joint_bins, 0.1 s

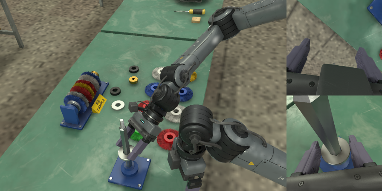R joints 43 46 -64 89 -18 -24 -110, 657 -205 125, 73 31 -60, 39 -92 0, 56. L joints 31 -12 -31 85 8 -111 25, 536 -21 189, 12 0 -99, 0 -100 0, 94. Torso joints 488. Base. Camera 686 345 850, -13 -73 -67, -97 23 -6

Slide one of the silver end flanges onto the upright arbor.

125 124 125 120 134 132 124 126 128 128 128 128 128 128 128 255 128 128 128 128
